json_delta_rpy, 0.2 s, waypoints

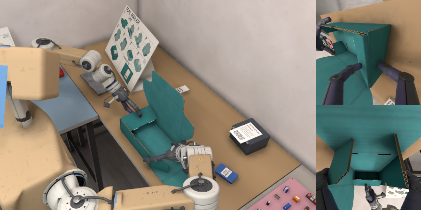R 461 -86 44, 5 74 -67, -100 7 0, 126, tips 0 -91 133, 0 88 137. L 482 121 65, 28 -66 -70, 6 74 -67, 36, tips 0 31 144, 0 -22 144. Base. Camera -59 -659 1019, 47 56 -68, 78 -62 3

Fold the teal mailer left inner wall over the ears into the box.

{"right": {"position": {"x": 0.3, "y": 5.2, "z": -0.2}, "rotation": {"roll": -0.1, "pitch": 0.0, "yaw": 0.6}, "thumb": {"thumb_x": 0.0, "thumb_y": -15.0, "thumb_z": -11.9}, "index": {"index_x": 0.0, "index_y": 20.6, "index_z": -13.8}}, "left": {"position": {"x": 0.2, "y": -3.1, "z": -14.1}, "rotation": {"roll": 11.5, "pitch": 10.2, "yaw": -6.6}, "grip": 0.17, "thumb": {"thumb_x": 0.0, "thumb_y": -2.2, "thumb_z": 0.8}, "index": {"index_x": 0.0, "index_y": 1.5, "index_z": 1.5}}}
